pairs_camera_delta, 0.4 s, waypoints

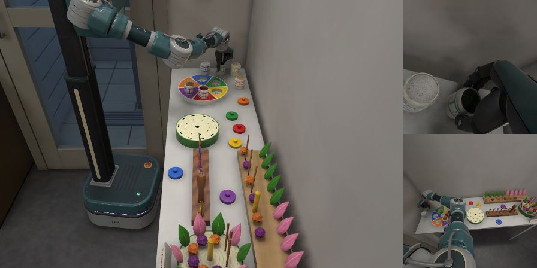R 98 -351 1663, -2 77 64, 32 -60 73, 45, tips 15 15 125, 24 75 126, 6 75 126, -10 40 66, -22 39 59. Base. Camera 841, 2 -77 -64

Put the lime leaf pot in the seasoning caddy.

position x=+0 y=+0 z=+0 grip=-17 thumb thumb_x=+1 thumb_y=+17 thumb_z=-3 index index_x=-1 index_y=-8 index_z=-1 middle middle_x=+0 middle_y=-8 middle_z=-2 ring ring_x=+0 ring_y=+0 ring_z=-3 little little_x=+1 little_y=+0 little_z=-3 | base forward=+0 left=+0 turn_left=+0.0
